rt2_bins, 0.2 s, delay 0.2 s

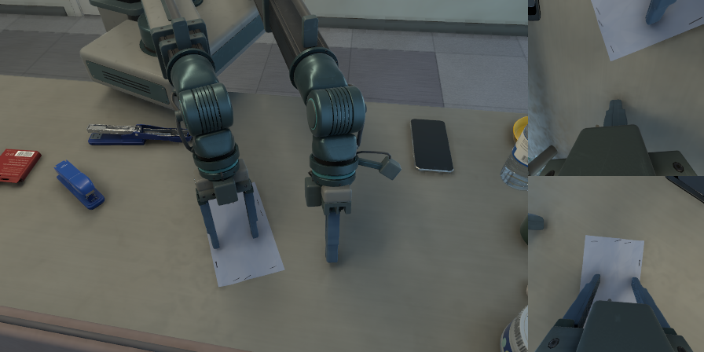R 414 -491 14, 19 -18 -97, -70 -72 0, 58. L 577 -450 23, 19 -32 -93, -49 79 -37, 0. Camera 676 -780 592, -37 56 -74, 86 50 -5

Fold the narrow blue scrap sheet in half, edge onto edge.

0 129 120 128 127 127 163 70 128 129 128 128 128 128 255
